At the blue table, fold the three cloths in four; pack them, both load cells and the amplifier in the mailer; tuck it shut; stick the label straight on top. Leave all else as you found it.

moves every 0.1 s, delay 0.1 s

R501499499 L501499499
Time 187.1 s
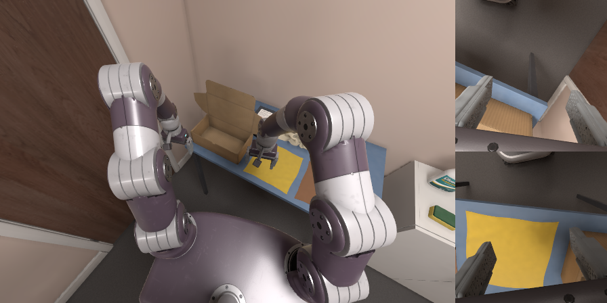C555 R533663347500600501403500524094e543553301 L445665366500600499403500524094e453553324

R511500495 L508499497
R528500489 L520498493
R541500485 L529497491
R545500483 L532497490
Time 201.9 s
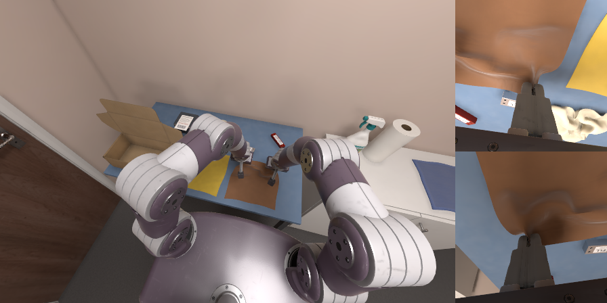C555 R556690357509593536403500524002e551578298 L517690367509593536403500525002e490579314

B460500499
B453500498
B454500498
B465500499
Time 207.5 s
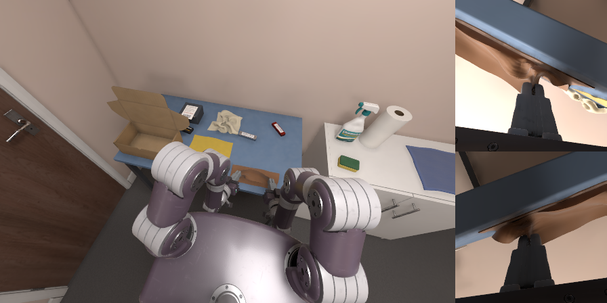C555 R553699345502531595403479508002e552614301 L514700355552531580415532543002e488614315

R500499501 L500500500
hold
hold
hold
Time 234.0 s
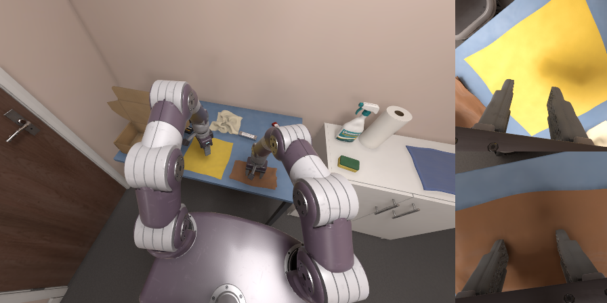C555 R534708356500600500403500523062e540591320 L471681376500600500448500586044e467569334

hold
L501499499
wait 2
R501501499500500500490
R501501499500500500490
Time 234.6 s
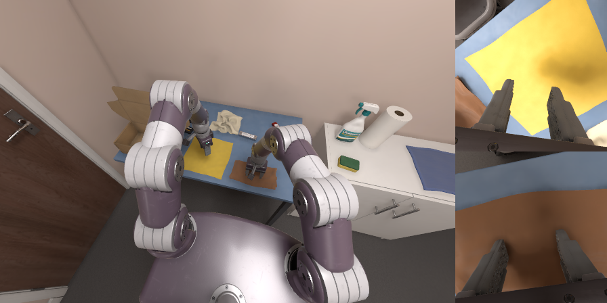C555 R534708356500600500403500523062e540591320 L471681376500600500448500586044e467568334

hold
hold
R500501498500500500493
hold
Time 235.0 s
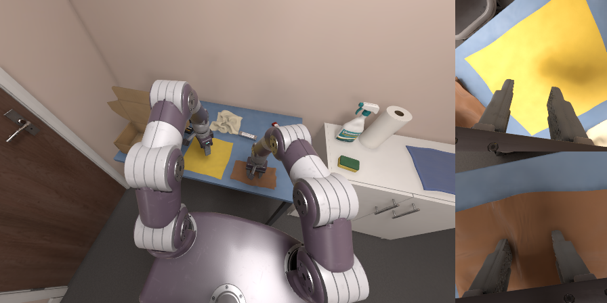C555 R534708357500600500403500523050e540591320 L471681376500600500448500586044e467568334

R501501498
hold
R501501498500500500492
hold
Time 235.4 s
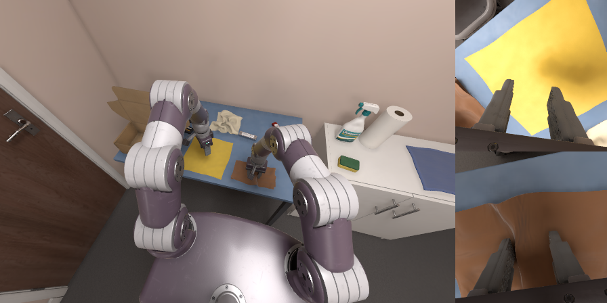C555 R534708356500600500403500524038e540591320 L471681376500600500448500586044e467568334

hold
hold
R501501498500500500492
hold
hold
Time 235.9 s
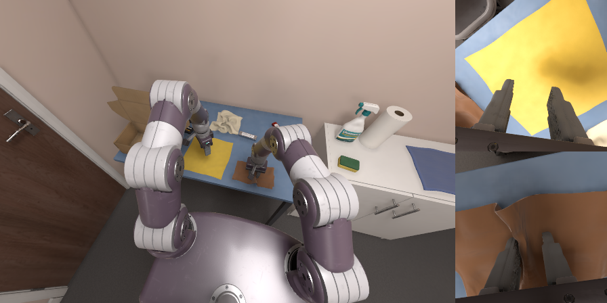C555 R534708356500600501403500524030e540591320 L471681376500600500448500586044e467568334

hold
R500501498500500500493
hold
hold
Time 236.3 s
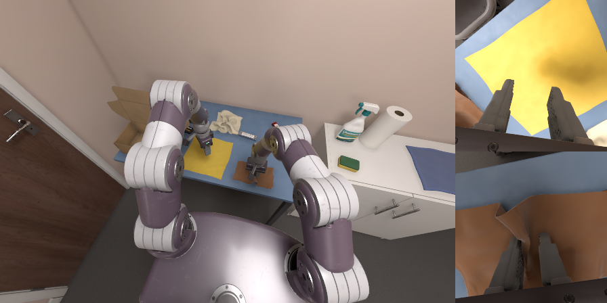C555 R534708356500600501403500524023e540591320 L471681376500600500448500586044e467568334

hold
R501501498499500500492
hold
hold
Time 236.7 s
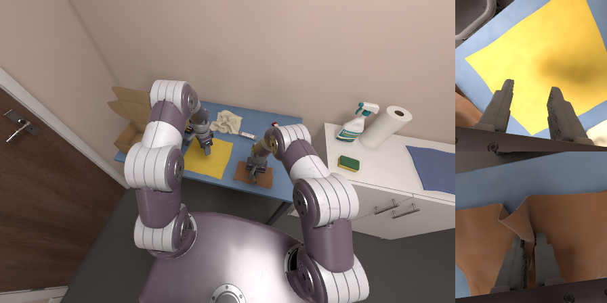C555 R534708356500600500403500524015e540591320 L471681376500600500448500586044e467568334

hold
R501501499500500500493
hold
hold
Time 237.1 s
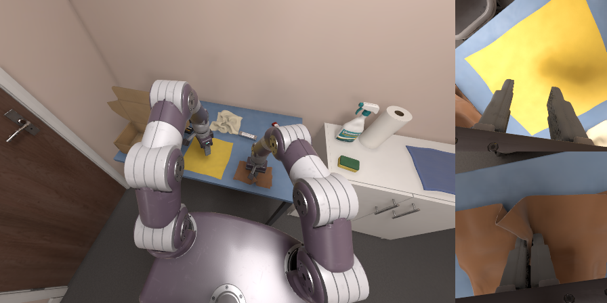C555 R534708356500600500403500524008e540591320 L471681376500600500448500586044e467568334

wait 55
R501488498
R501475498
R501467500500499500495
R502466499500497500500
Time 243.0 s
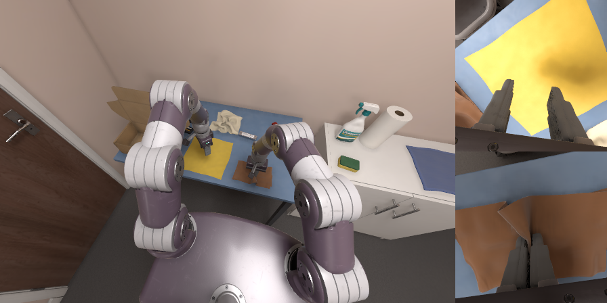C555 R534703356500600500403500524007e541587319 L471681376500600500448500586044e467568334

R503466500500495500500
R503467500500493500500
R504468501500492500500
R506470501500490500500
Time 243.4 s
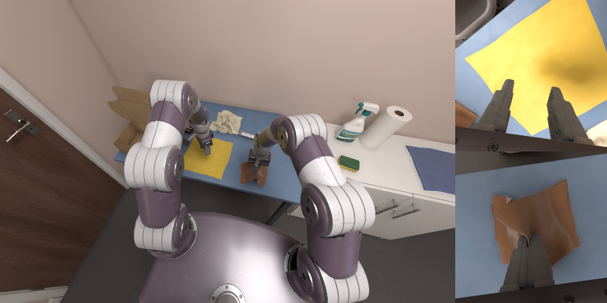C555 R535690356500600501401500517003e542577315 L471681376500600500448500586044e467568334

R511479501499487500500
R516488501499483500500
R520493502500481500500
R521494503500480500500
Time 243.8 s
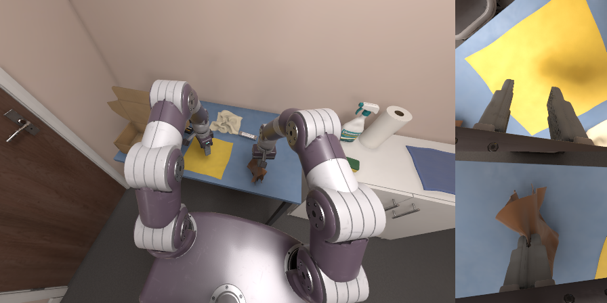C555 R539681357499600500400499498003e545571312 L471681376500600500448500586044e467568334

R521494502500480500500
R520494502501481499500
R520494502501481499500
R520494502500480500500
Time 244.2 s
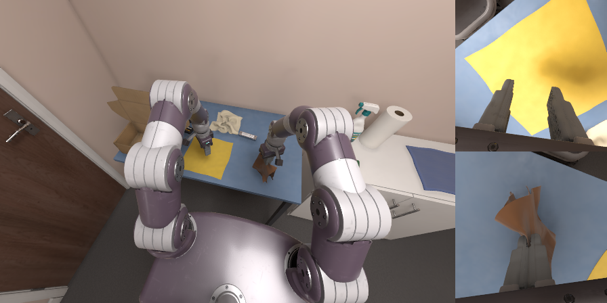C555 R547678359500600500405500470003e550569312 L471681376500600500448500586044e467568334

R520494502500480500500
R520494502500480500500
R520495502500481500500
R519497502500481500500
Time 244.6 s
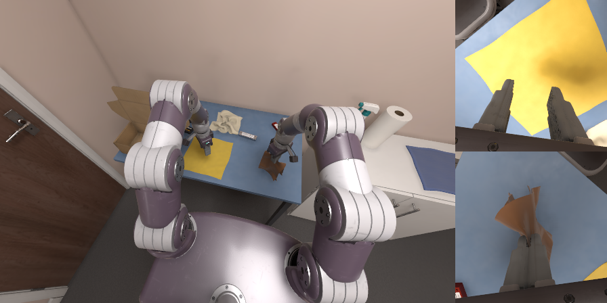C555 R556676360500600500417500444003e554568312 L471681376500600500448500586044e467568334

R519499502500480500500
R519499502500480500500
R520499502501481499500
R520500501501481499500
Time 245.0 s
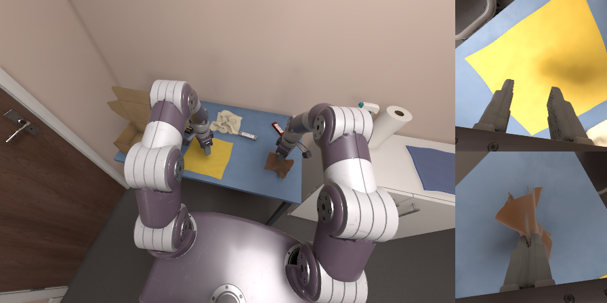C555 R563676361499600500433499426003e559569312 L471681376500600500448500586044e467568334

R519500501500480500500
R519499502500480500500
R519499502500481500500
R518499502500482500500
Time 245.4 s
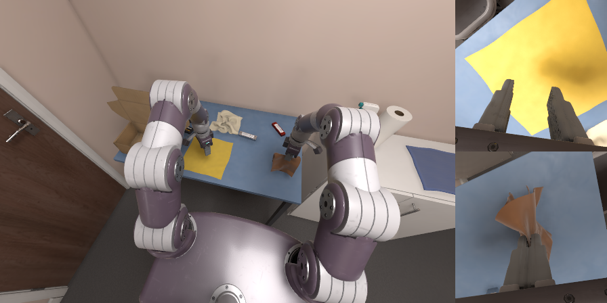C555 R572676362500600500460500408003e563570313 L471681376500600500448500586044e467568334

R512499501501488500500
hold
hold
hold
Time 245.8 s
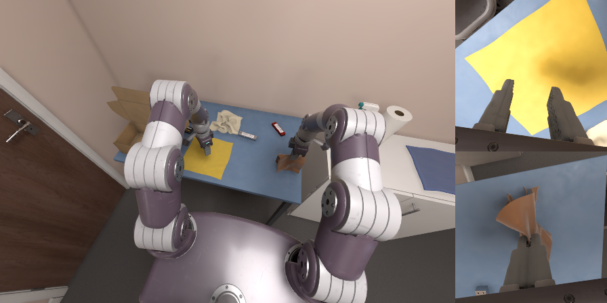C555 R577676363500600501476500403003e566571313 L471681376500600500448500586044e467568334

hold
hold
hold
hold
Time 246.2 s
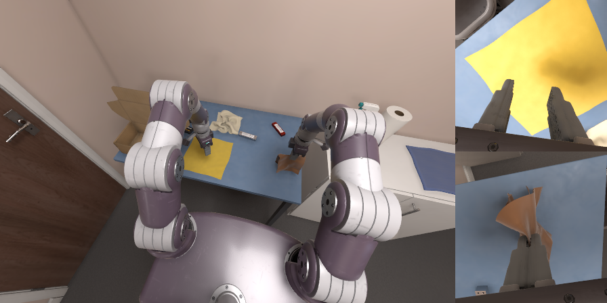C555 R577676363500600501476500403003e566571313 L471681376500600500448500586044e467568334

hold
hold
hold
hold
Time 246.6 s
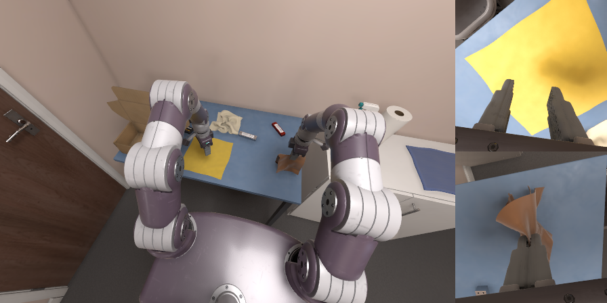C555 R577676363500600501476500403003e566571313 L471681376500600500448500586044e467568334

hold
hold
hold
hold
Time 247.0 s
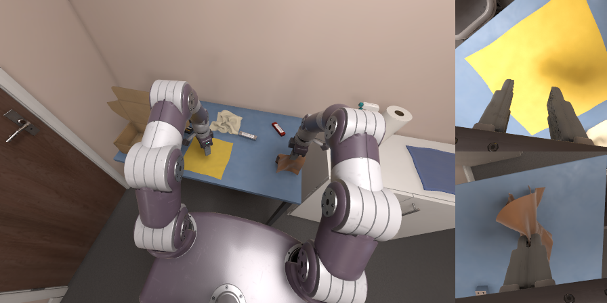C555 R577676363500600501476500403003e566571313 L471681376500600500448500586044e467568334

hold
hold
hold
hold
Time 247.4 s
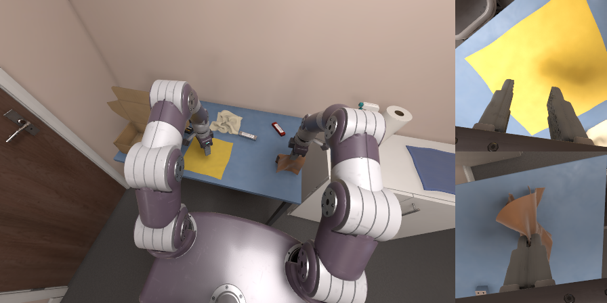C555 R577676363500600501476500403003e566571313 L471681376500600500448500586044e467568334

R500500503506500498500
R501501508512500497500
R501501510516500497500
R502500510516500497500
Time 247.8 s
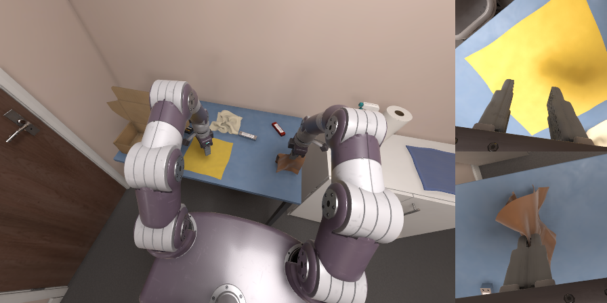C555 R577676364501600506476506403003e566570311 L471681376500600500448500586044e467568334

R502500510516500496500
R502501510516500496500
R502501510516500496500
R502501510516500497500
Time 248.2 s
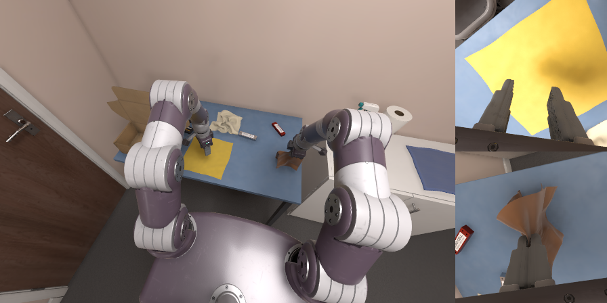C555 R578677370507595531477531408003e565568308 L471681376500600500448500586044e467568334

R502504510516499497500
R503506511516500496500
R503508510516500496500
R503507510516500497500
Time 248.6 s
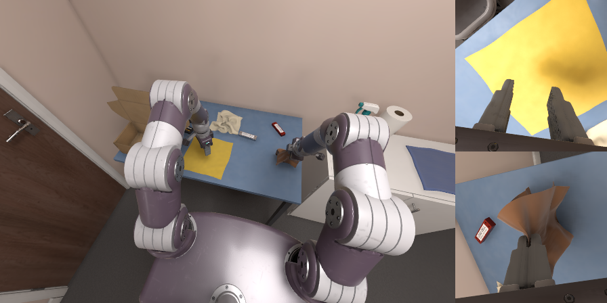C555 R579679375511585551479552417003e565571308 L471681376500600500448500586044e467568334

R503507511516500497500
R502506509515500497500
R500507500513500497500
R498507490510500498500
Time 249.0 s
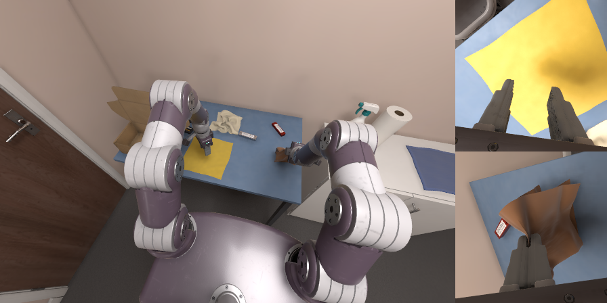C555 R580682379515572568482570431003e565578310 L471681376500600500448500586044e467568334

R496508481507500498500
R494508477506500499500
R494508475505500499500
R494508476505500499500
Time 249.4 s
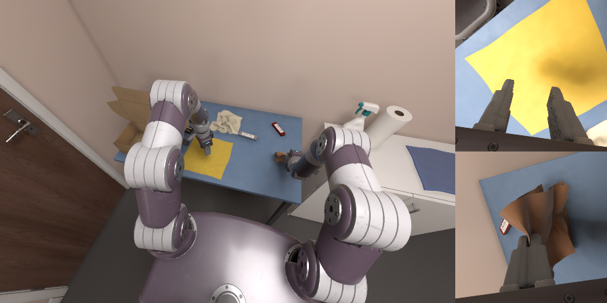C555 R578685373516563576484578439003e565583309 L471681376500600500448500586044e467568334

R494509476505500499500
R494509476505500499500
R494510475505500499500
R495510476504500499500
